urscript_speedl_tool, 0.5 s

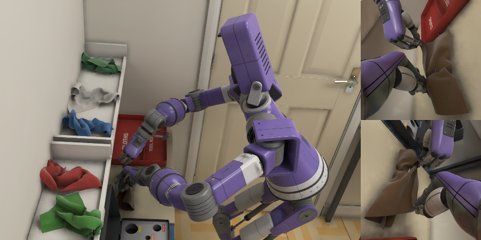R -116 1217 1330, -44 88 16, -34 0 -94, 0, tips 13 39 125, 19 49 125, 4 45 125, -12 47 122. L -113 1228 1189, -51 85 -7, 36 14 -92, 0, tips 15 -41 126, 23 -52 126, 4 -49 127, -13 -47 122. Base. Camera 1305, 6 59 80, 100 -9 0

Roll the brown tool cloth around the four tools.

speedl(in_tool([0.022, -0.017, -0.038, 0.06, 0.00, 0.12]), a=5) # right
rq_move(255) # right
set_thumb([0.000, 0.000, 0.000]) # right
set_index([0.000, 0.000, 0.000]) # right
set_middle([0.000, 0.000, 0.000]) # right
set_ring([0.000, 0.000, 0.000]) # right
speedl(in_tool([0.020, 0.013, -0.039, -0.07, -0.02, -0.13]), a=5) # left
rq_move(255) # left
set_thumb([0.000, 0.000, 0.000]) # left
set_index([0.000, 0.000, 0.000]) # left
set_middle([0.000, 0.000, 0.000]) # left
set_ring([0.000, 0.000, 0.000]) # left
set_base([0.000, 0.000, 0.000])
